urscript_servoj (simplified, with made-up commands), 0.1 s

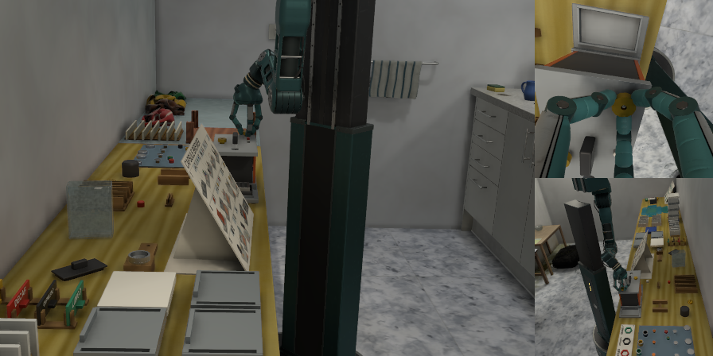R joints 128 4 110 35 -92 127, -83 -312 177, 1 0 -100, -39 92 0, 20, tips 0 -18 152, 16 9 152, -16 9 152. Torso joints 837. Base. Camera 1470 1143 620, -72 -63 -27, -66 75 3
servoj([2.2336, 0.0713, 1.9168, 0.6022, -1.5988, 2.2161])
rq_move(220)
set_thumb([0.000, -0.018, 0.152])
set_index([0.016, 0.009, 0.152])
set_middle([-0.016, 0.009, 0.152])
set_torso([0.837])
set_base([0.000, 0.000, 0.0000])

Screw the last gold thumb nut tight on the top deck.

servoj([2.1836, 0.0184, 1.9797, 0.4319, -1.4378, 2.5025])
rq_move(222)
set_thumb([0.000, 0.011, 0.134])
set_index([-0.018, -0.011, 0.125])
set_middle([0.019, -0.012, 0.124])
set_base([0.000, 0.000, -0.0003])
